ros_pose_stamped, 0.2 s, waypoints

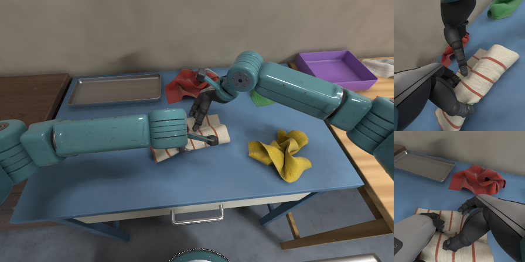R 539 -37 818, -36 51 -78, 91 -1 -42, 80, tips 15 -1 125, 21 94 126, 4 94 125. L 485 8 798, 0 0 -100, -100 0 0, 47, tips 16 -7 124, 21 -70 125, 4 -70 127. Base. Head -6 54. Camera 178 -7 1261, 58 -6 -81, -10 -99 0
right_pose: {position: {x: 0.5389, y: -0.0365, z: 0.8182}, orientation: {x: -0.709, y: -0.624, z: -0.037, w: 0.327}}
right_gripper: {position: 0.0798}
right_thumb: {thumb_x: 0.0150, thumb_y: -0.0008, thumb_z: 0.1245}
right_index: {index_x: 0.0214, index_y: 0.0937, index_z: 0.1258}
right_middle: {middle_x: 0.0041, middle_y: 0.0943, middle_z: 0.1252}
left_pose: {position: {x: 0.4850, y: 0.0085, z: 0.7985}, orientation: {x: -0.705, y: 0.709, z: -0.001, w: 0.001}}
left_gripper: {position: 0.0475}
left_thumb: {thumb_x: 0.0164, thumb_y: -0.0074, thumb_z: 0.1242}
left_index: {index_x: 0.0213, index_y: -0.0702, index_z: 0.1250}
left_middle: {middle_x: 0.0038, middle_y: -0.0696, middle_z: 0.1265}
base: {forward: 0.0000, left: 0.0000, turn_left: 0.000}
head: {pan: -0.100, tilt: 0.948}

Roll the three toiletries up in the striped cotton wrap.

right_pose: {position: {x: 0.5391, y: -0.0369, z: 0.8149}, orientation: {x: -0.709, y: -0.623, z: -0.034, w: 0.329}}
right_gripper: {position: 0.0840}
right_thumb: {thumb_x: 0.0151, thumb_y: -0.0011, thumb_z: 0.1244}
right_index: {index_x: 0.0214, index_y: 0.0939, index_z: 0.1258}
right_middle: {middle_x: 0.0031, middle_y: 0.1036, middle_z: 0.1253}
left_pose: {position: {x: 0.4854, y: 0.0084, z: 0.7983}, orientation: {x: -0.705, y: 0.709, z: -0.001, w: 0.000}}
left_gripper: {position: 0.0325}
left_thumb: {thumb_x: 0.0155, thumb_y: -0.0203, thumb_z: 0.1239}
left_index: {index_x: 0.0210, index_y: -0.0650, index_z: 0.1242}
left_middle: {middle_x: 0.0042, middle_y: -0.0609, middle_z: 0.1240}
base: {forward: 0.0001, left: 0.0001, turn_left: 0.000}
